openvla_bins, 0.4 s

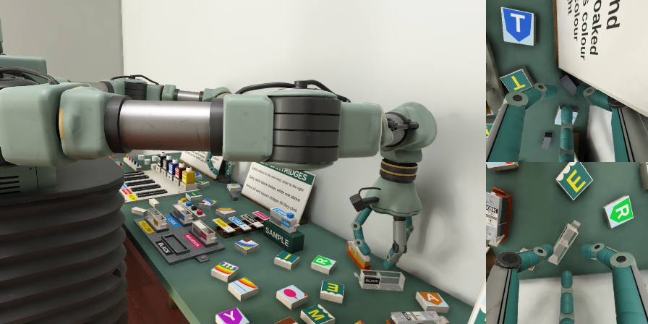R 265 172 661, -5 96 26, 3 -26 96, 45, tips 0 -30 147, 26 15 147, -26 15 147. L -65 29 1201, 0 93 36, 44 -32 84, 33, tips 0 24 147, 21 -12 146, -21 -12 146. Base. Camera 390, 5 -96 -26

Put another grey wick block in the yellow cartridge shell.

128 128 128 128 128 128 80 128 128 128 128 128 128 128 128 128 129 141 134 137 104 130 59 128 128 128 128 128 128 128 128 128 128 128 128
